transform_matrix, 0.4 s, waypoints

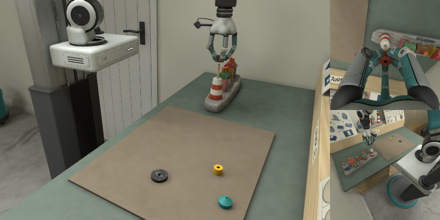R 537 206 1041, 0 0 -100, 68 74 0, 27, tips 0 -20 148, 20 -6 146, 14 19 148, -12 18 148, -19 -6 148. Base. Camera 742 -788 1292, -36 82 -44, 91 41 1
matrix: -0.737 0.676 -0.004 0.537 0.676 0.737 0.001 0.206 0.003 -0.002 -1.000 1.041; gripper: 0.027; thumb: 0.000 -0.020 0.148; index: 0.020 -0.006 0.146; middle: 0.014 0.019 0.148; ring: -0.012 0.018 0.148; little: -0.019 -0.006 0.148
base: 0.000 0.000 0.000

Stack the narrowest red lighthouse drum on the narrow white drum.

matrix: -0.733 0.680 -0.005 0.537 0.680 0.733 0.001 0.206 0.004 -0.002 -1.000 1.018; gripper: 0.012; thumb: 0.000 -0.012 0.144; index: 0.013 -0.003 0.143; middle: 0.007 0.010 0.143; ring: -0.006 0.009 0.143; little: -0.010 -0.002 0.144
